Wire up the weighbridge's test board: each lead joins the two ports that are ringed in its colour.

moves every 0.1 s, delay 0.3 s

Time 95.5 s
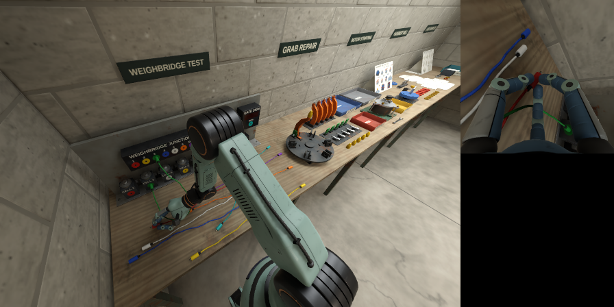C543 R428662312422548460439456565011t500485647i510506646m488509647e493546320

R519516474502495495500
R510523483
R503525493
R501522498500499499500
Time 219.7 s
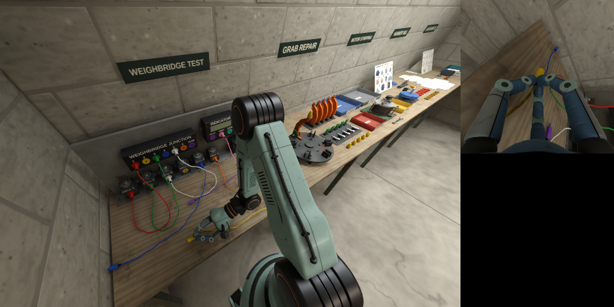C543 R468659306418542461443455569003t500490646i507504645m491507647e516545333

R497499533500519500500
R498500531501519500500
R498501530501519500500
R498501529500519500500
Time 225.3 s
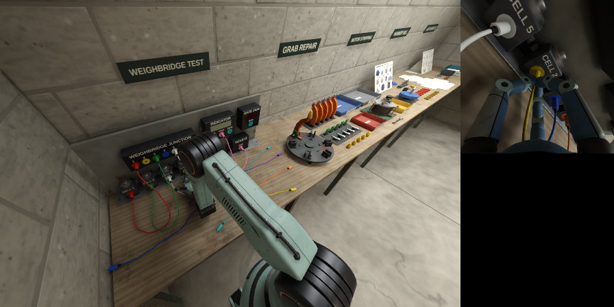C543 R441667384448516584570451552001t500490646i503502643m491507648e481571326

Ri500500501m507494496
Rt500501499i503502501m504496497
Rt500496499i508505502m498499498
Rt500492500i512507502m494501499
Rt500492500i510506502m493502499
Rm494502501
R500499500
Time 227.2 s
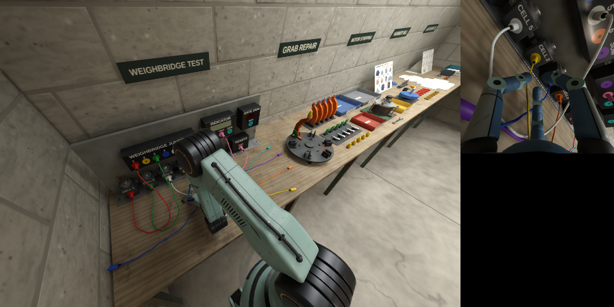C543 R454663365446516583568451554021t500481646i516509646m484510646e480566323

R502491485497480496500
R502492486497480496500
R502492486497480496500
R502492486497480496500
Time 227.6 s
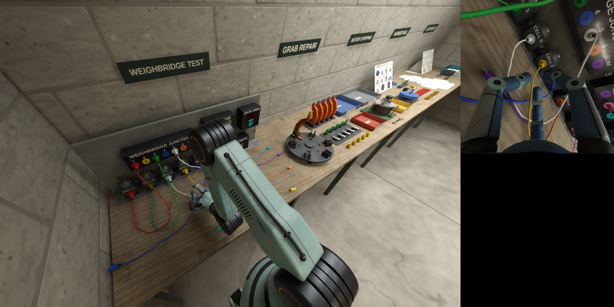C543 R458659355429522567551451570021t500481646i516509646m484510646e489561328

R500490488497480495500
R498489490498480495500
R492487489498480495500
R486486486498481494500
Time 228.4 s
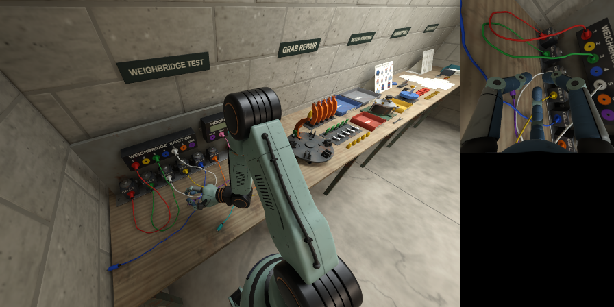C543 R454650341409537518498454589021t500481646i516509646m484510646e511541327

R470498453500484494500
R467501456500486495500
R464504459500488496500
R461506461501490496500
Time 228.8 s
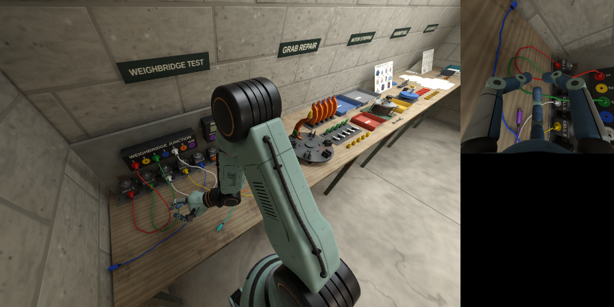C543 R443648321412547494471456585021t500481646i516509646m484510646e507533317

R458508463501492496500
R458510466500493497500
R459515468500494498500
R460520471501495498500
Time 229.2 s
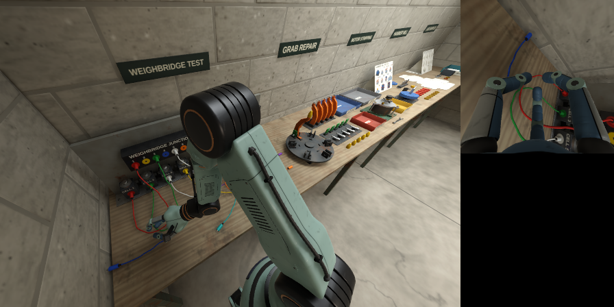C543 R425651301418553479453457577021t500481646i516509646m484510646e493532304

R467524476501496498500
R476526480500497498500
R485523486500497499500
R491518491
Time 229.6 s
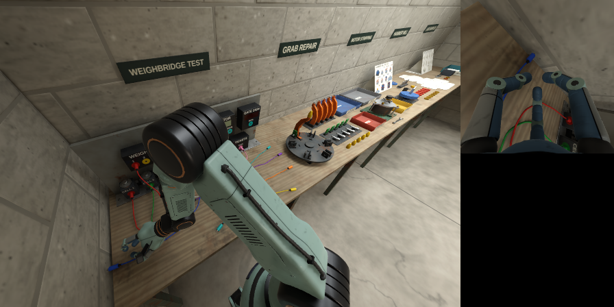C543 R408659288422556473445459573021t500481646i516509646m484510646e480540298

R496510496
R499504499
hold
hold
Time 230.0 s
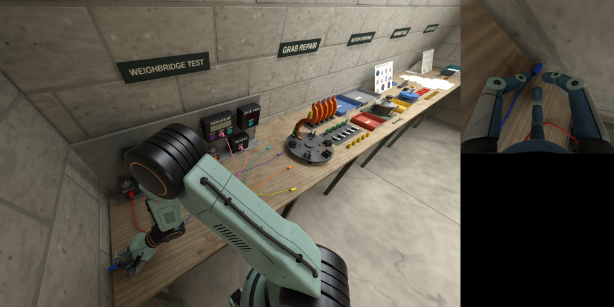C543 R404667284423557471443459571021t500481646i516509646m484510646e474547297

R495501499
R489503498500499500500
R486506497
R486508496
R489510497
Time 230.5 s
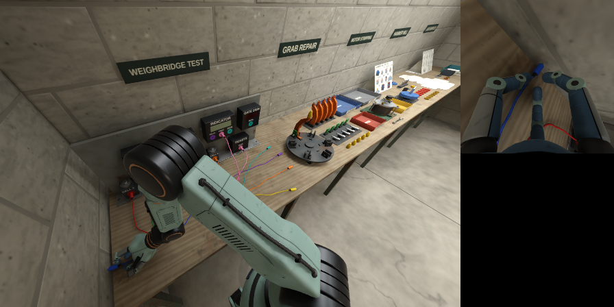C543 R403667284423557471443459571021t500481646i516509646m484510646e473547296

R493511498
R496511499
R498508499
R500505499
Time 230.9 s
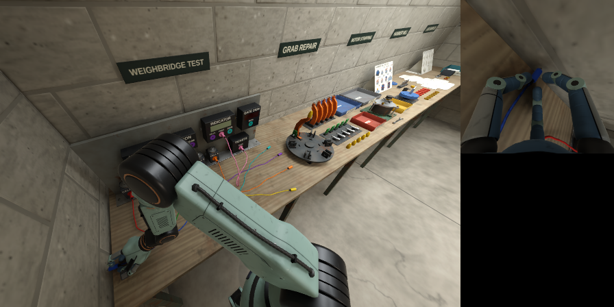C543 R397671282423557470442459571021t500481646i516509646m484510646e469552295

R500504500t500501500i496497498m503497499
Rt500505498i490494495m509493496
Rt500509496i485491491m514490492
Rt500505498i490495495m509494495
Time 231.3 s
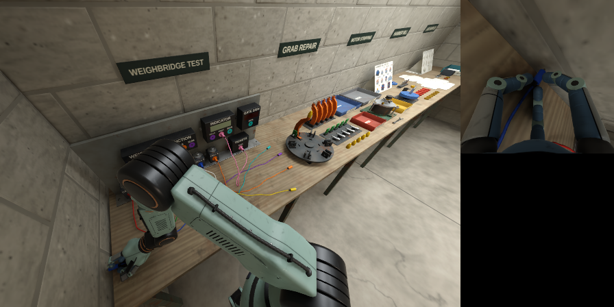C543 R396673282423557470442459571019t500484645i516509646m485511646e468554296

Rt500500501i498499500m501499500
Rt500497502i503502503m496501502
R500501500499500504500m497501502
R501501500497500508500t500498501i502501501
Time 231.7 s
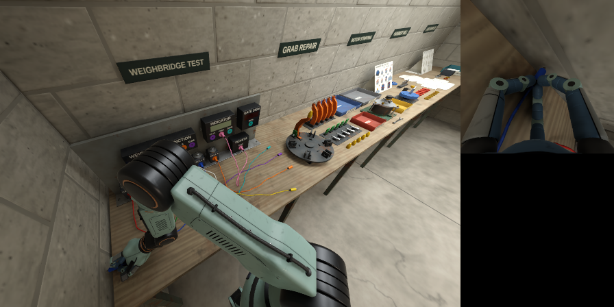C543 R396674282423557470442459571004t500488643i508504642m492505643e468554296

R502501501496500511500t500499501
R502500501496500511500
R501498500
R500495500499500502500
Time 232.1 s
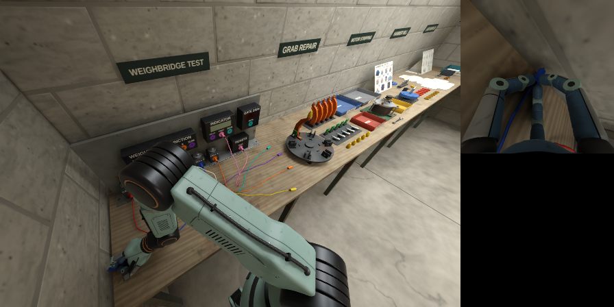C543 R396674282419550469446457572009t500487644i510506644m490507644e467558298

R500489500m500499500
R500485500
R500480500t500502501i500500502m500499502
R500478500m501500502
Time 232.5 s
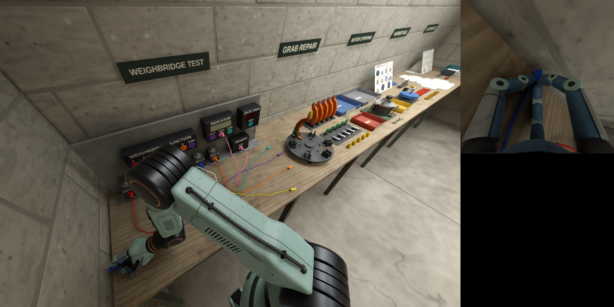C543 R397672282416543468449455573009t500486645i510506644m490506645e467559299

R500485500t500503501i499500502m501499502
Rt500504501i497498501m504498501
Rt500504500i496498500m504497500
Rt500505500i496497500m505497500
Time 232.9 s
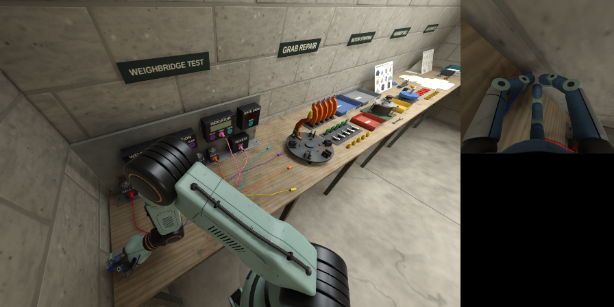C543 R397663282415543468449455573008t500488646i510506646m490506646e470552298

Rt500505500i496497500m504497499
Rt500501499i498499499m503498498
R503500501501500498500t500499499i499500499m501499498
R507499502502500496500t500495499i504502499m497502499
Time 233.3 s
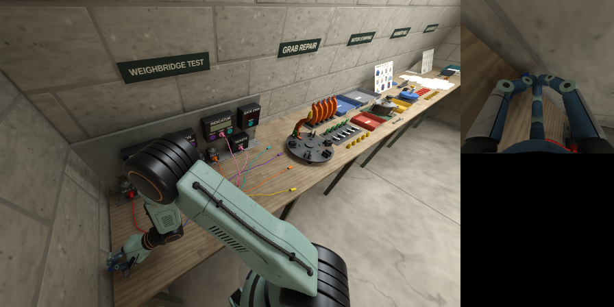C543 R397663282416543468449455573001t500492647i508504647m493504648e470552298

R511500504502500493500t500491500i508504500m492505500
R512504506503500491500t500491500i508505500m491505500
R511507506503500492500m493504500
R509509503502500494500
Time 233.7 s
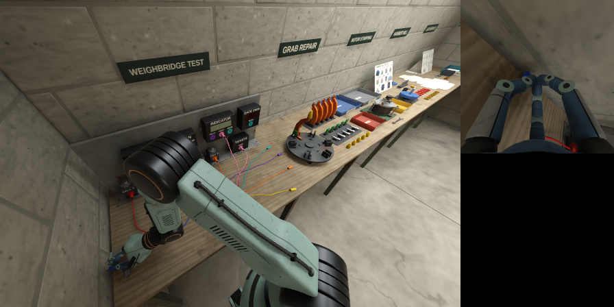C543 R399663283417547468447455572004t500489646i509505647m492504647e472549297

R506507501502500496500
R503503501501500498500
hold
hold
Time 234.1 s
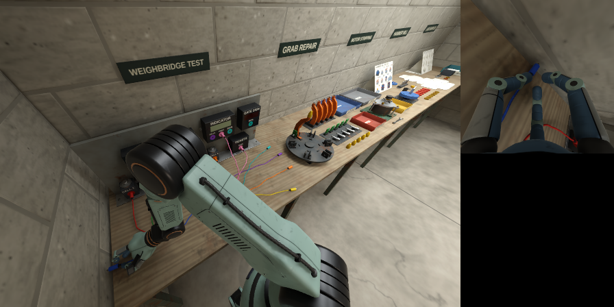C543 R403667285423556470443459571020t500482647i515509647m484509647e474547297

R498501499
R494502497
R490504496500499500500
R487506495500498500500
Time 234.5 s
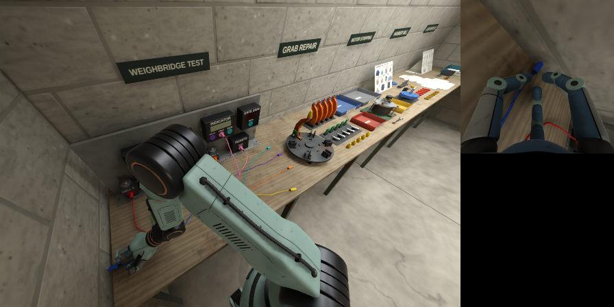C543 R404667285423557471442459571021t500481647i516509647m484509647e474547297

R486509495500498500500
R489511496
R493512497500499500500
R496510499
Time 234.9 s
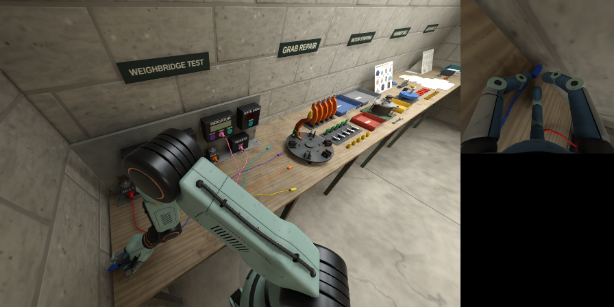C543 R399669283424557469441459570021t500481647i516509647m484509647e471550296

R499509500
R500507500
hold
R499505501t500495503
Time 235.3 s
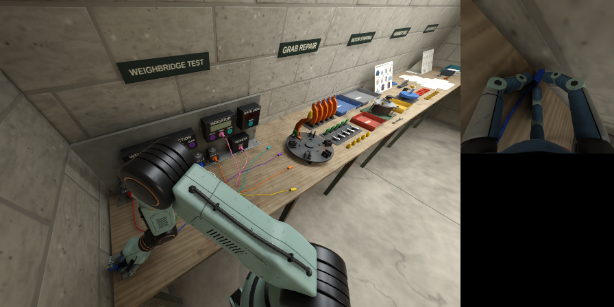C543 R396673282424557468440459569020t500483646i516509647m485510646e468554296

Rm497498501
Rt500500503i495497500m501495501
Rt500501502m502496501
Rt500502501m503496500
Rt500503501i495497500m503495500
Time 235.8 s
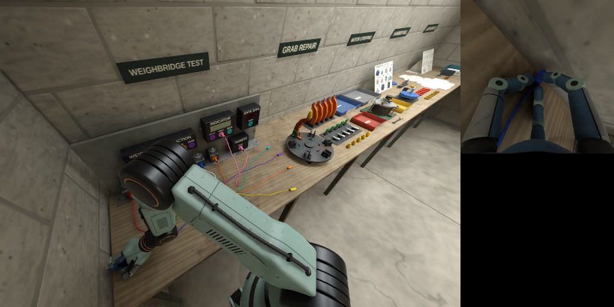C543 R396674282424557468440459569018t500485645i516509647m486511646e468555296

Rt500500501i495497500m498498500
Rt500497501i495497500m498498500
Rt500500499i496498497m502495498
Rt500501499i496497496m504495498
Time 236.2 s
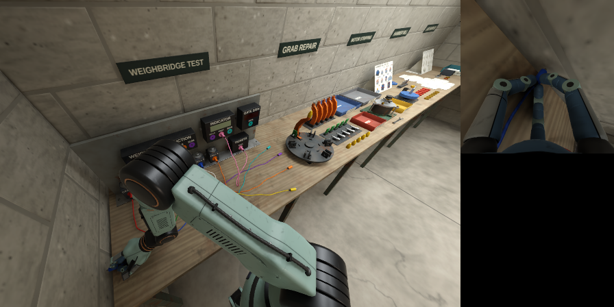C543 R396674282424557468440459569008t500490645i511506647m490509647e468555296

Ri496498497
Rt500501500
hold
hold
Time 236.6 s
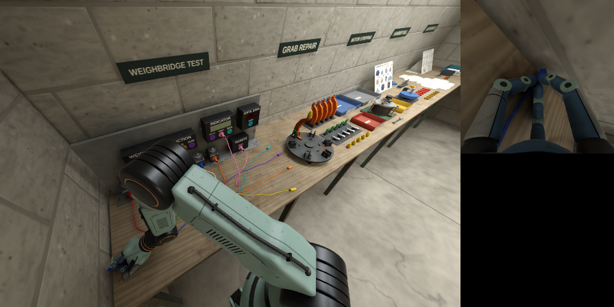C543 R396674282424557468440459569006t500490645i510505647m490508646e468555296

R500503501498500504500
R501503501497500508500
R501503501496500510500
R501502501496500510500
R501500501497500506500
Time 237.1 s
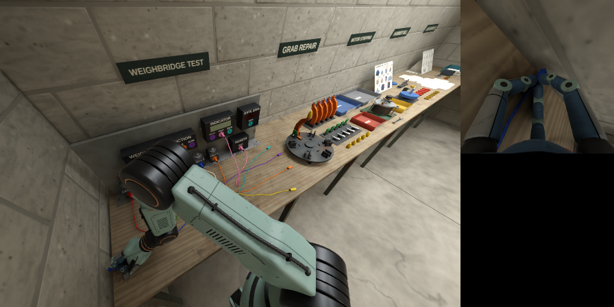C543 R396674282423555468441458569006t500490645i510505647m491508646e467556297

R501498500
R502494500
R503491501
R504488501t500503499
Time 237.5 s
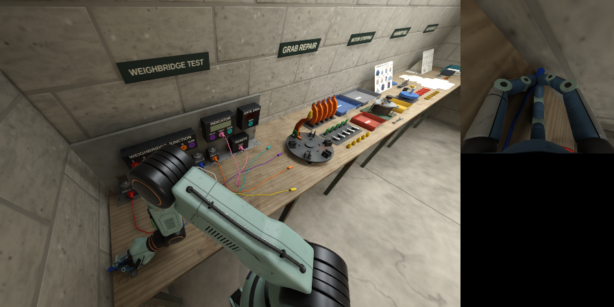C543 R397674282417543465447455572005t500489646i508504646m492508646e466561301

R504485501
R504483502
R504483502
R502489501
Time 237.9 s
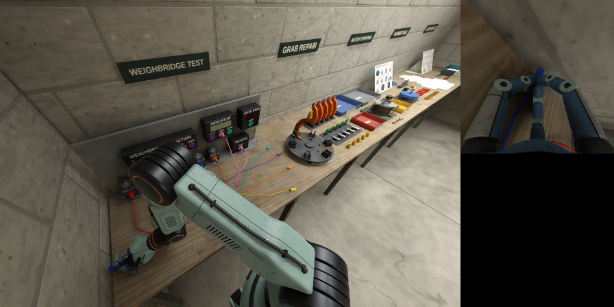C543 R398670283417543465447455572004t500489646i507504645m491507646e468558300

hold
hold
R505493507500504501500
R511485515500508501500
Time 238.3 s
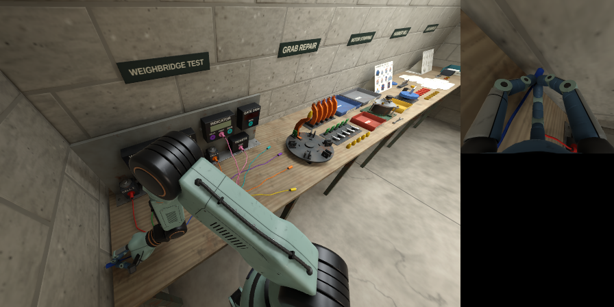C543 R399664283416542465447455572003t500489646i507504645m491507646e471552300

R514479521500511500500
R516477523500513500500
R518474527500515500500i500499500m503497498
R521471532500517500500
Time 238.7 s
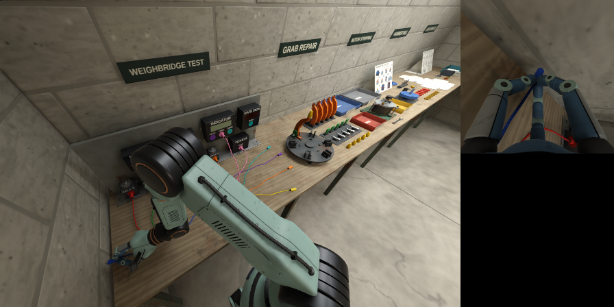C543 R402661286414542470452455575003t500489646i507504645m491507646e474549300

R523469535500518500500
R524470536500518499500i498499499
R524472537500519499500
R524474538500519499500
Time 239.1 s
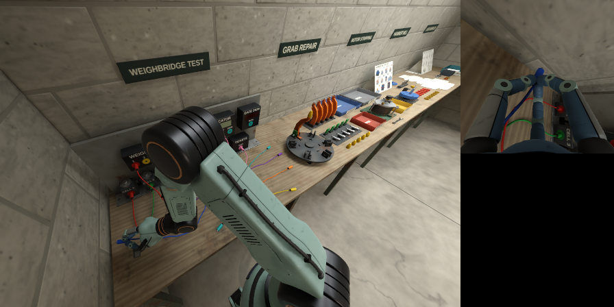C543 R410648301410542492472455585003t500489646i507504646m492507646e487535299

R525476540500519498500
R524478540499519498500
R522481538499519499500
R520484536500519499500
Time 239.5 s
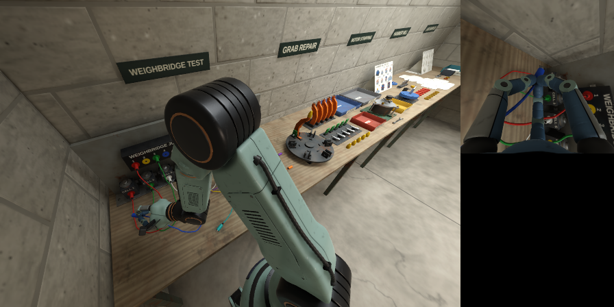C543 R420637316411543514492455589003t500489646i507504645m492507646e497526296

R516487532500519499500
R514490529500519499500
R512492528500520500500
R509494526501519501500
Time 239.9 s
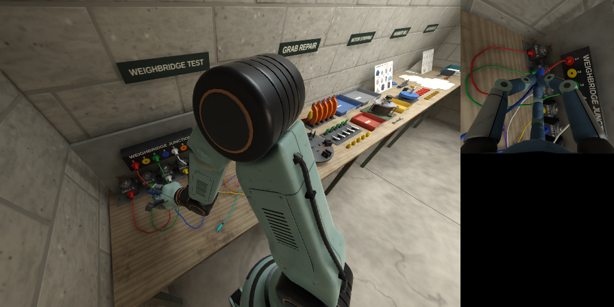C543 R429629333419545537516456588003t500489646i507504645m492507646e507519293

R506495524501518501500
R505497523501518500500
R501499524501517500500
R496500526501515501500
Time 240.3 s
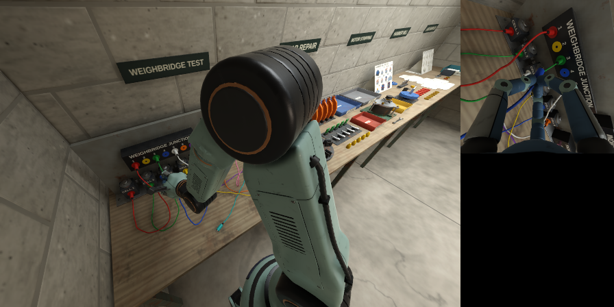C543 R435625346432545558540456580003t500489646i507504645m492507646e508518290

R492501527501511501500
R489502525501508500500
R490502520500505500500
R492502514500503500500
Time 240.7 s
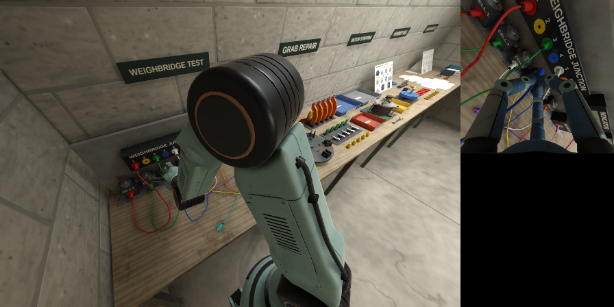C543 R436624359449544574560456567003t500489646i506504645m492507646e503521292

R496500508
hold
hold
hold
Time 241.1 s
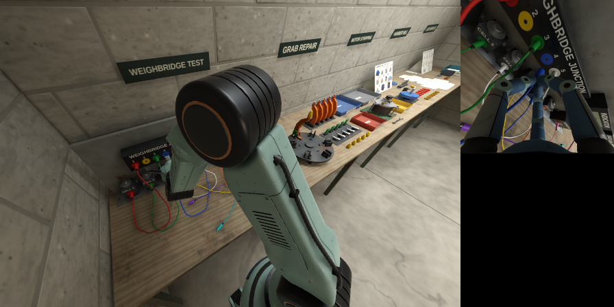C543 R432625366455543578564455562003t500489646i506504645m492507646e500523294

hold
R497501504499500499500
R495501509498500499500
R494500513498500499500
R493500513498500499500
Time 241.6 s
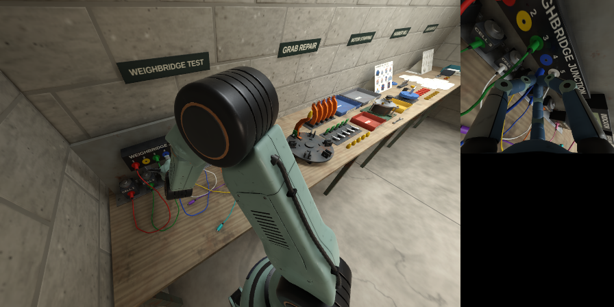C543 R432625367455543578564455562003t500489646i506504645m492507646e500523294

R493501512
R494500510
R495500508
R496500507t500503501i498499501m501499501
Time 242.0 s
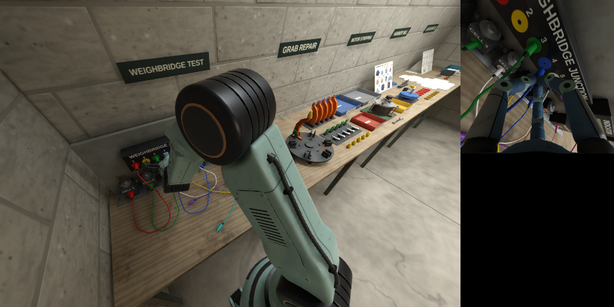C543 R429626372456547577564456563001t500490646i506503645m492506645e499525297

hold
Rt500504501i497499501m502498501
Rt500504500i497498500m504498500
Rt500502499i498499499m501499499
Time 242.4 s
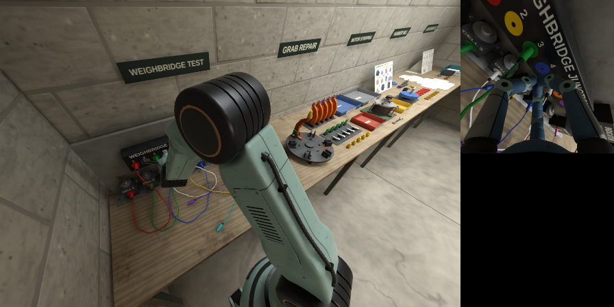C543 R427626375456547577564456563001t500491646i507504646m492505645e498526298

Rt500506497i493496496m506496497
Rt500507497i493495496
hold
R503498495500499500500t500503498i496497497m503498498
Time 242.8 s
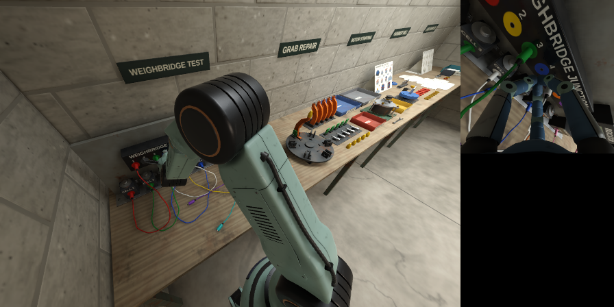C543 R427626376456547577564456563000t500493647i506504647m493504647e498526298

R508495488500498500500t500494499i504502499m496502499
R514490480500496500500t500486499i512507499m489506499
R519488473500494500500t500484500i514508500m487508500
R522491472500490499500t500488500
R523499474499485499500
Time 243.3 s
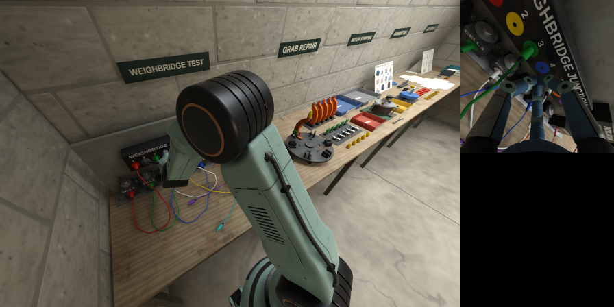C543 R430624372454547576562456565003t500490647i507505647m491505646e502523295

R522505478498482499500
R520508482498481498500m499500500
R519510485499481498500
R519511485499481498500
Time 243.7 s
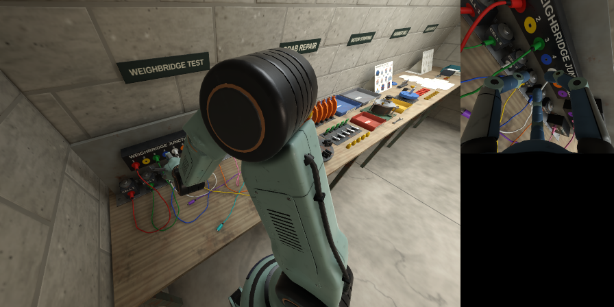C543 R437621361444547568552456573030t500476647i519512647m480512647e509518292

R517514486499480499500
R515516487500480499500
R512520489501481501500
R510524491501481503500
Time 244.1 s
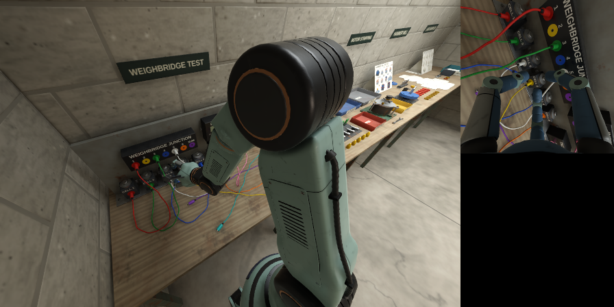C543 R446626352427550547525456586032t500476647i520512647m479512647e517516296

R508528493501480504500
R508528494501481504500
R507529493501481504500
R506530493501481505500
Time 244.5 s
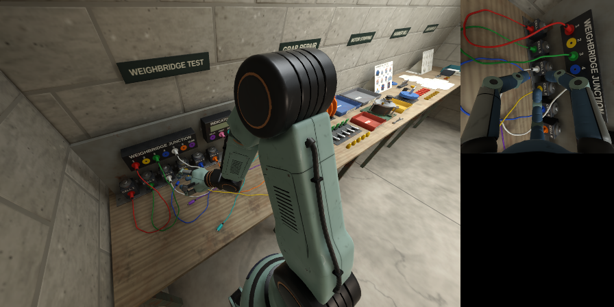C543 R451635347416548524501456590032t500476647i520512647m479512647e517524310

R500534495500482505500
R490541497499484505500
R482541498499488505500
R478536498500492504500
